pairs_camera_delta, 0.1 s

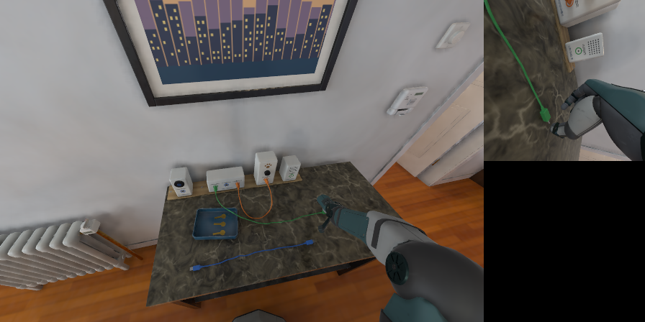R 415 230 784, 53 50 69, -25 -69 68, 20, tips 15 22 125, 15 72 125, 6 44 74. Base. Head 75 45. Camera 769, 0 -71 -71

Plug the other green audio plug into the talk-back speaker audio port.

position x=-1 y=+3 z=+4 rotation rx=+0.1 ry=-0.2 rz=+0.0 grip=-1 thumb thumb_x=+0 thumb_y=+0 thumb_z=+0 index index_x=-1 index_y=+0 index_z=+0 middle middle_x=+0 middle_y=+0 middle_z=+0 | base forward=+0 left=+0 turn_left=+0.0
